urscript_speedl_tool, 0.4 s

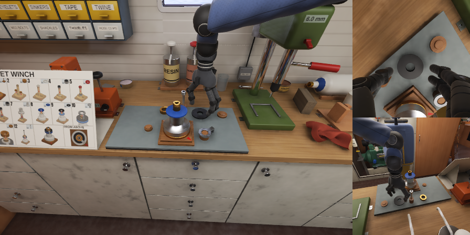R 116 425 606, 1 100 -2, 70 -3 -72, 89, tips 0 -56 177, 15 55 178, -15 55 178. Camera 499, 0 63 77, 100 0 0

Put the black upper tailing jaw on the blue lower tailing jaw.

speedl(in_tool([0.000, -0.007, 0.018, 0.00, 0.00, 0.03]), a=5)
rq_move(105)
set_thumb([0.000, 0.000, 0.000])
set_index([0.000, 0.000, 0.000])
set_middle([0.000, 0.000, 0.000])
